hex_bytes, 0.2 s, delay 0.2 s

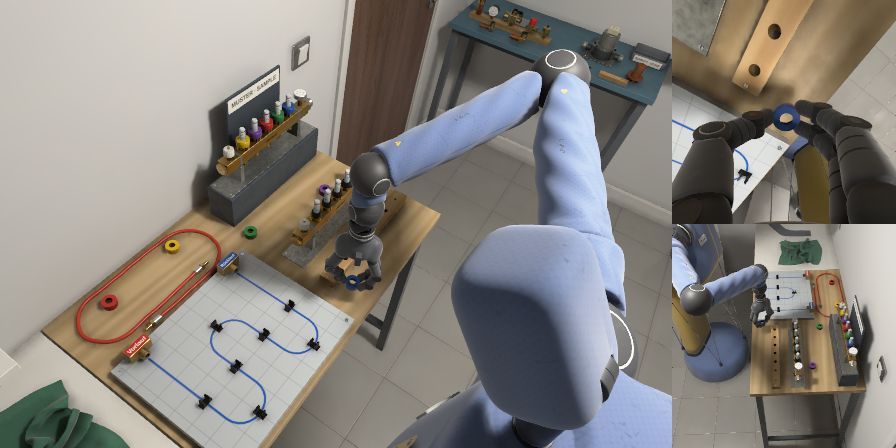R 139 1045 742, 0 100 0, 100 0 -7, 24, tips 0 -23 175, 15 23 178, -15 24 178. Camera 1118, 7 75 66, 100 -9 0

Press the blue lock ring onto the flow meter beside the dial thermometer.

A717CE6CC7FA801861F0F800800800800800800800800800
